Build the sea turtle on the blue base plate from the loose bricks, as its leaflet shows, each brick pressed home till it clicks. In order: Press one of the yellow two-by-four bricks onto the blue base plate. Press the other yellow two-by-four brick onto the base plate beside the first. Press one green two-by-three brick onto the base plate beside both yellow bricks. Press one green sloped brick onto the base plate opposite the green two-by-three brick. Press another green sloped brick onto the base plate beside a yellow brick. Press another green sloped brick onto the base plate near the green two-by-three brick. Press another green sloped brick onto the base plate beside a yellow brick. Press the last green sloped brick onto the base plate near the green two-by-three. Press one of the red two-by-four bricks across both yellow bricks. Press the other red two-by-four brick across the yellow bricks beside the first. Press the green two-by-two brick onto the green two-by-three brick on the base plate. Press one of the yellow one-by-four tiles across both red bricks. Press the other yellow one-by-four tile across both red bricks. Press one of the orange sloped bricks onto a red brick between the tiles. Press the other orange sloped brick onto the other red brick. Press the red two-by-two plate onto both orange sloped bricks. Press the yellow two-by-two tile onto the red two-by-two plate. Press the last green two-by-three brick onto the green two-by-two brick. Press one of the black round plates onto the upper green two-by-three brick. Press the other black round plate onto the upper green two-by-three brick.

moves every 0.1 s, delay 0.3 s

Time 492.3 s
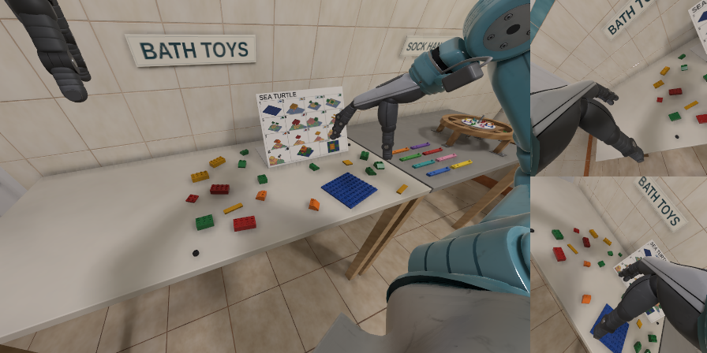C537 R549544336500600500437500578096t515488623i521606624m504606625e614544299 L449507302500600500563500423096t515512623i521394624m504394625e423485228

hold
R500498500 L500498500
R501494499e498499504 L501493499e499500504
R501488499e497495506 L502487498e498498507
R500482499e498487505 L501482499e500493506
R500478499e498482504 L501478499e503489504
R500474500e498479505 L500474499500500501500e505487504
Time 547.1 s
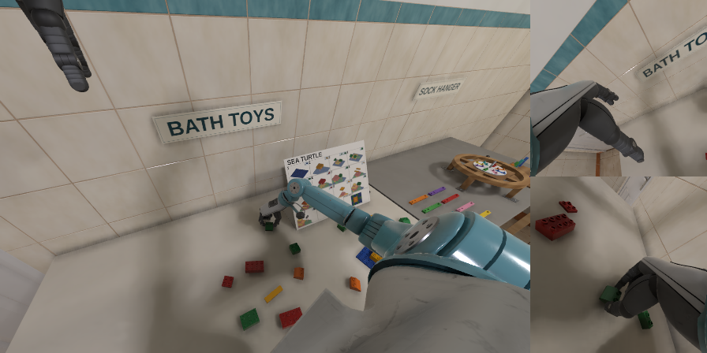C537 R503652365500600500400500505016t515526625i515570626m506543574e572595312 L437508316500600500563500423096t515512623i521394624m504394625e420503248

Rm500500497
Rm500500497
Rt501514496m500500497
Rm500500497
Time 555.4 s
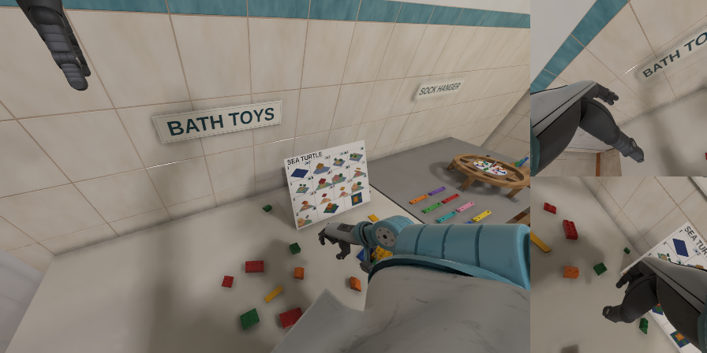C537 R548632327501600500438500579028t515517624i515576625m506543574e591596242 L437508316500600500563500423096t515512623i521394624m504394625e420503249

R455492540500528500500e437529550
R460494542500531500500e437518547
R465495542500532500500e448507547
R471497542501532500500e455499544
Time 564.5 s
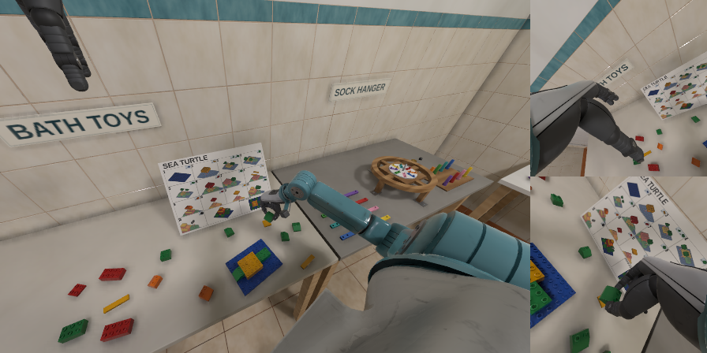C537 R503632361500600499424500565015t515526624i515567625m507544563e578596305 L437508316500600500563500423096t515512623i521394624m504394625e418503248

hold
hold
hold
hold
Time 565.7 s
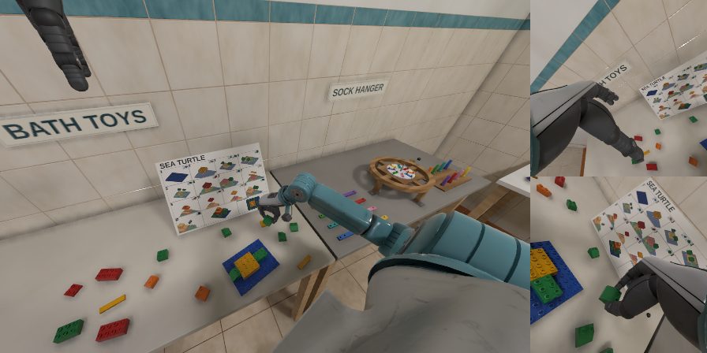C537 R501633355500600499416501555015t516526624i515567625m507544563e581595305 L437508316500600500563500423096t515512623i521394624m504394625e420503248

R482506454499465501500
R482507453499465501500
R483508453500465500500e482508505
R483509454500465500500
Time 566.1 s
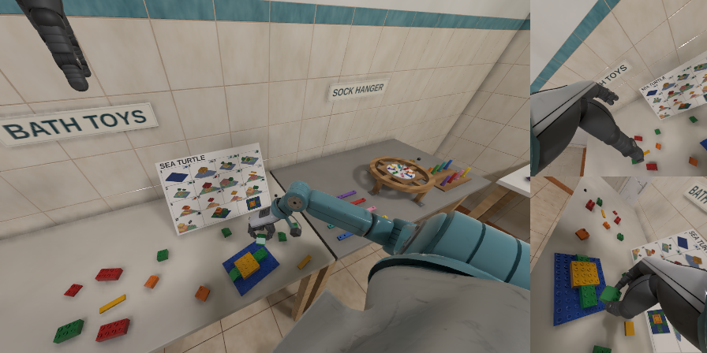C537 R494635336501600500400501507015t516526624i515567625m507544563e583593307 L437508316500600500563500423096t515512623i521394624m504394625e420503248

R485510460499469500500
R488512468499474500500
R492512478499483500500
R495510488499492500500
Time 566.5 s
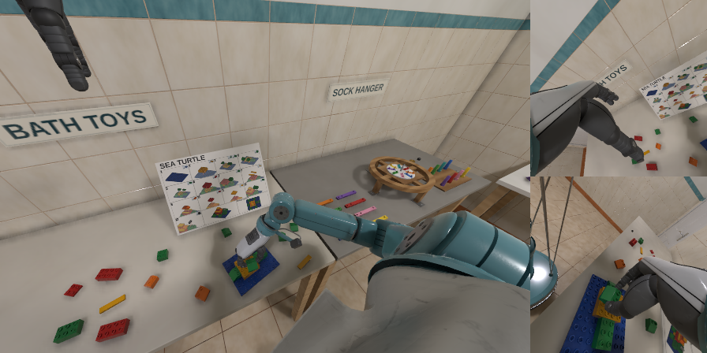C537 R487639316500600501410501456015t516526624i515567625m507544563e576595309 L437508316500600500563500423096t515512623i521394624m504394625e420503248

R498506495500498500500
hold
hold
hold
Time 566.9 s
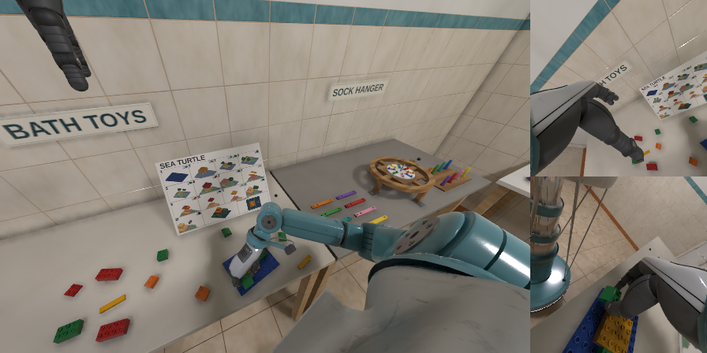C537 R483643308500600500422500438015t516526624i515567625m507544563e569599310 L437508316500600500563500423096t515512623i521394624m504394625e420503248

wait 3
R500504503500499500500
R500507504500498500500
R500509503
R500511501
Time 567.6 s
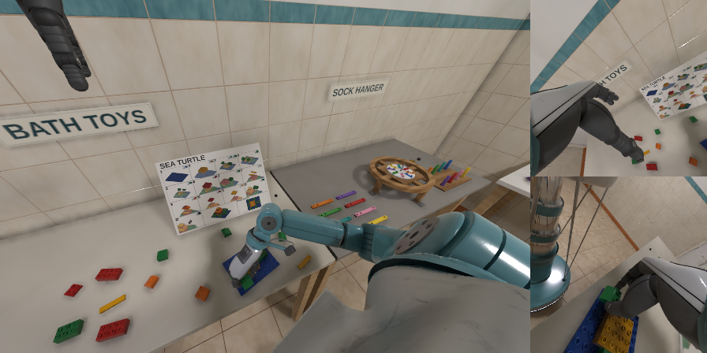C537 R483643308500600500421500438015t516526624i515567625m507544563e569599310 L437508316500600500563500423096t515512623i521394624m504394625e420503248

R500510501
R500507501
R499504501
R499503501
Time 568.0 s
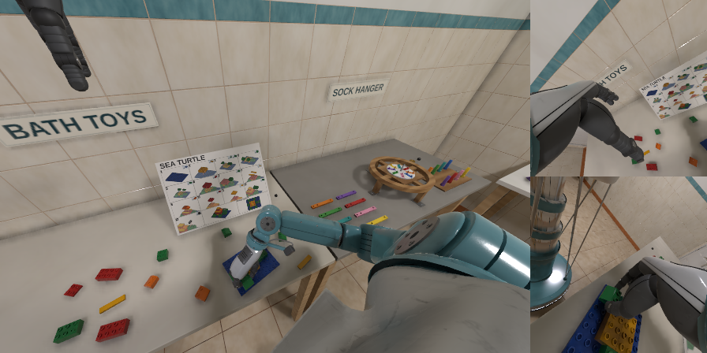C537 R483647309500600500422500437015t516526624i515567625m507544563e569599309 L437508316500600500563500423096t515512623i521394624m504394625e420503248

R500502501
hold
R500501499
hold
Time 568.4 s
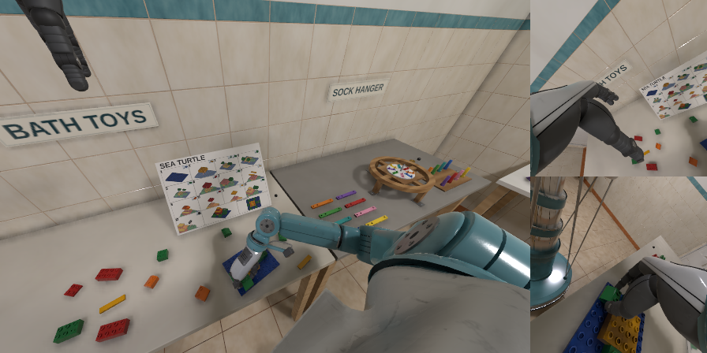C537 R483650309500600500422500437015t516526624i515567625m507544563e568600309 L437508316500600500563500423096t515512623i521394624m504394625e420503248

R499501500
Rt500515496
hold
R500501501
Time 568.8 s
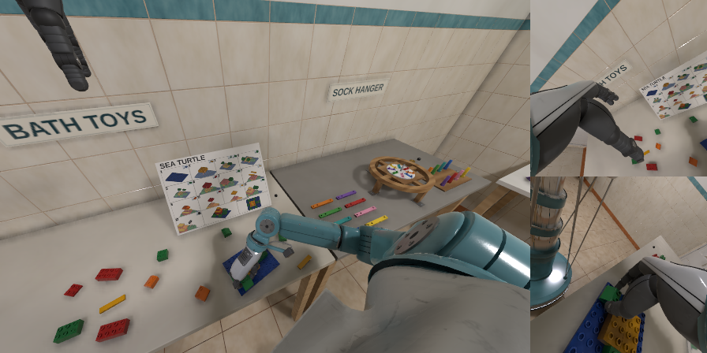C537 R483650309500600500422500437015t516526624i515567625m507544563e568600309 L437508316500600500563500423096t515512623i521394624m504394625e420503248

hold
R500501500
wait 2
R500505500t501523493i503477492
R500508500t503534487i506467486
R500510500t503535486i506467485
R500511500i506467485
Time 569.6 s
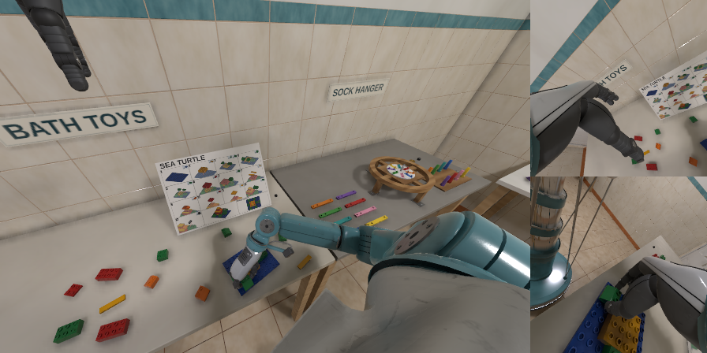C537 R483650309500600500422500437015t516526624i515567625m507544563e568600309 L437508316500600500563500423096t515512623i521394624m504394625e420503248

R500510500500500500500
Rm500501500
hold
hold
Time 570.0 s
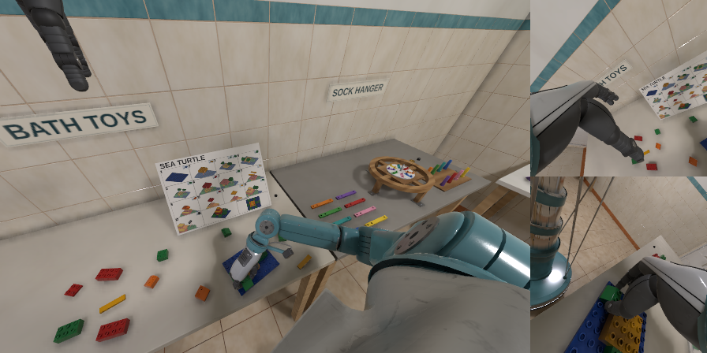C537 R483651310500600500422500437014t516526624i516566625m507544563e567600309 L437508316500600500563500423096t515512623i521394624m504394625e420503249

R501505500t501519495i502483495
R501502500t500501500i500499500m500499500
R501502500t500499500i500501500
Rt500498500i500501500
Rt500498500i500501500
Rt500498500i500501500
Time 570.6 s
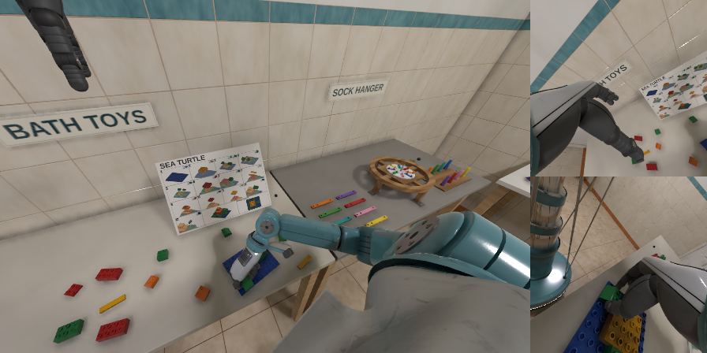C537 R483651310500600500422500437016t517526624i516567625m507545563e568600309 L437508316500600500563500423096t515512623i521394624m504394625e420503249

R500500500t500496500i500503500
Rt500496500
Rt500496500
R500498500t500496500i500502500m500500503
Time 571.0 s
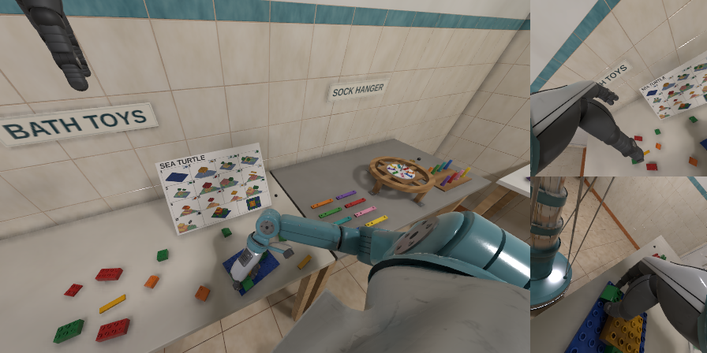C537 R483651309500600500422500437019t516523624i516569625m507544563e568600309 L437508316500600500563500423096t515512623i521394624m504394625e420503248

R500488501i500504500m500500506
R503476505500501500500t499498500m500498507
R516470520500505500500i499503500m500499507
R530471537500511500500m500500505
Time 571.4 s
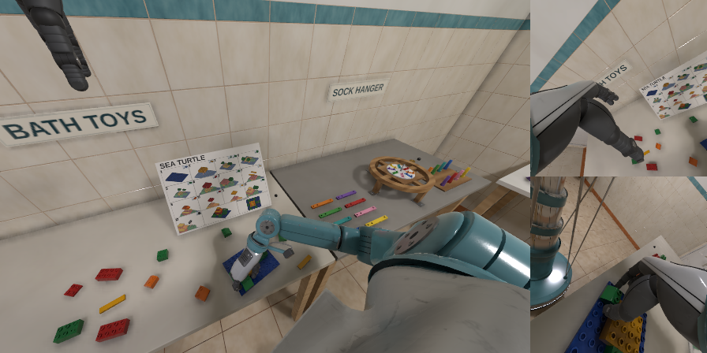C537 R483650309500600500422500437025t516518624i516573625m507544565e568600309 L437508316500600500563500423096t515512623i521394624m504394625e420503248

R539479547499514500500e535475505
R542487551499514500500e533475501
R543493552500514499500m500500501e529475500
R543496552500515499500
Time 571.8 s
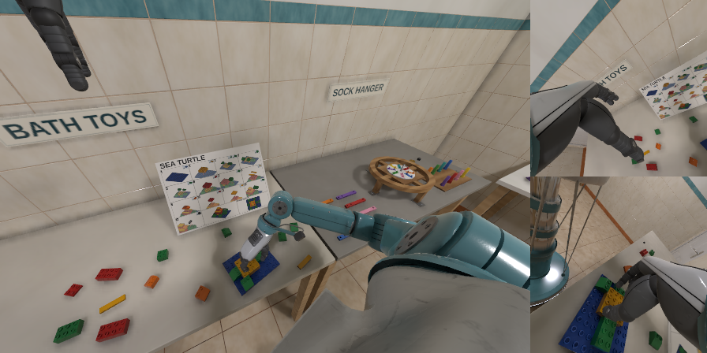C537 R492638321500600500416500446028t516517624i515576625m507543573e576593312 L437508316500600500563500423096t515512623i521394624m504394625e420503248

R544500552500515500500
R543503552500515500500
R538506547500514499500
R532508539501512499500
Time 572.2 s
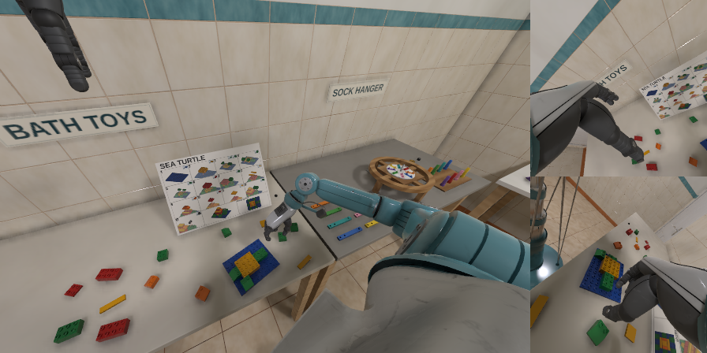C537 R511635343500600499406500466028t515517624i515576625m507543574e588583313 L437508316500600500563500423096t515512623i521394624m504394625e420503249

R521509525501507499500
R511510513500503499500
R504507505
hold
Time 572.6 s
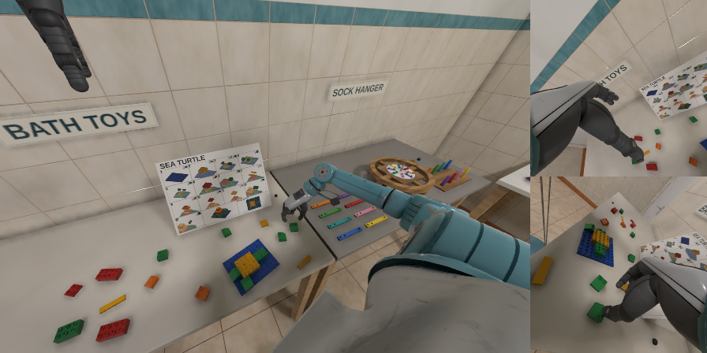C537 R527638362500600499401500484028t515517624i515576625m507543574e591579313 L437508316500600500563500423096t515512623i521394624m504394625e420503248

R499500500501500500500
hold
hold
R500508500
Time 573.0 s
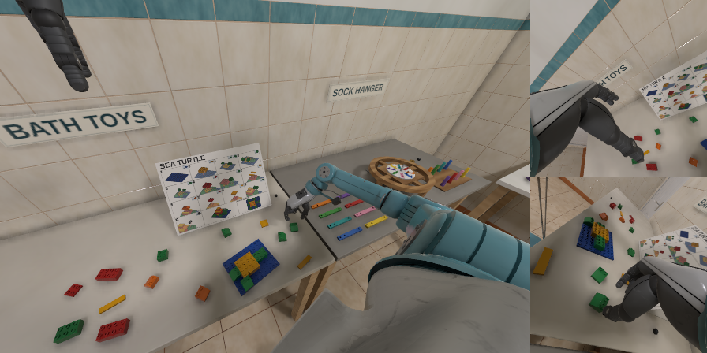C537 R528640364500600499401500486028t515517624i515576625m507543574e590580313 L437508316500600500563500423096t515512623i521394624m504394625e420503248

R501516500500501500500
R501520499
R500521499501501500500
R499518500
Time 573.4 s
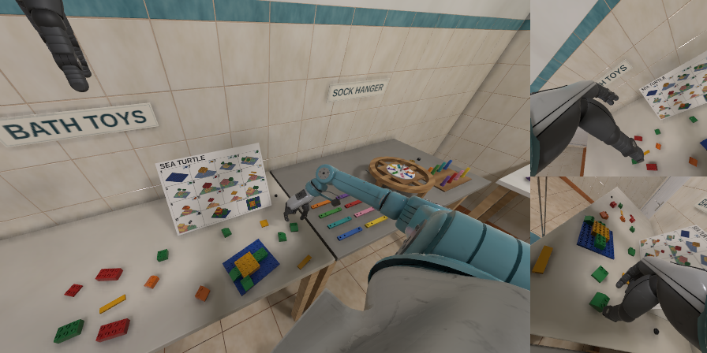C537 R528643364500600499401500486028t515517624i515576625m507543574e590581313 L437508316500600500563500423096t515512623i521394624m504394625e420503249

R500513500t500503500i500498500
R500507500
R500503500t500507499i501493499m500500499
Rt499500500i500500501m499500500
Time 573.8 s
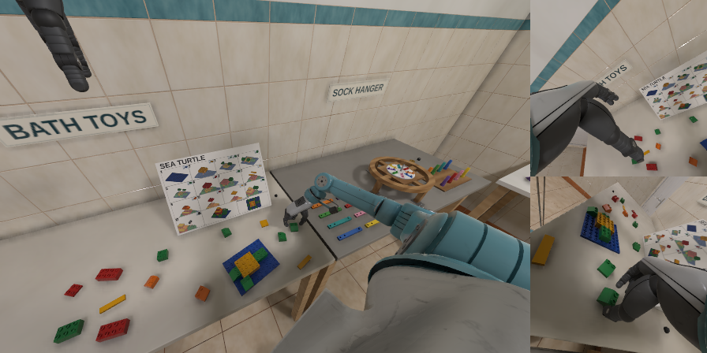C537 R528651364500600500401500487028t515517624i515576625m507543574e587585312 L437508316500600500563500423096t515512623i521394624m504394625e420503249

Rt500505500i501495500
Rt500500501i499500500m500500501
Rt500504500i500494500
Rt500504500
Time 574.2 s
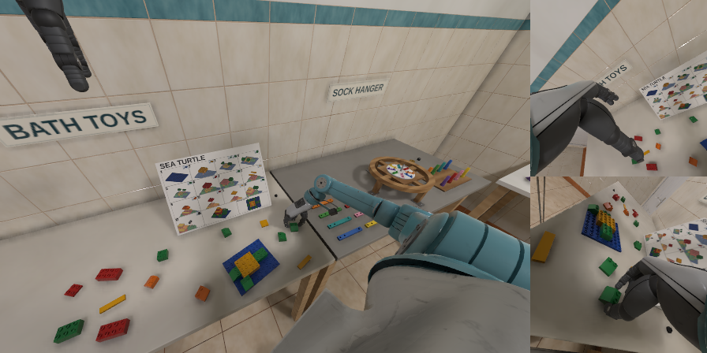C537 R528652364500600500401500487022t515521624i515573625m506543574e586586312 L437508316500600500563500423096t515512623i521394624m504394625e420503248

Rt500505500i500495500
Rt500501500i500498500
Rt500506498i501493498m500500499
Rt501511497i502488497m500500497
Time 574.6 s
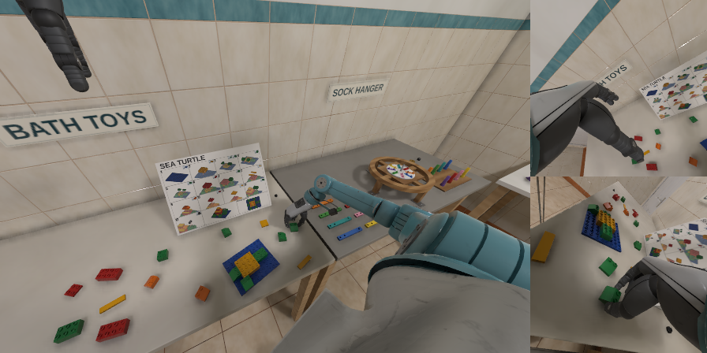C537 R528652364500600500401500487016t515525625i515569626m506543574e587586312 L437508316500600500563500423096t515512623i521394624m504394625e420503249

Rt501514496i502485496
Rm500500497
Rt501514497m500500497
Rm500500497
Rm500500497
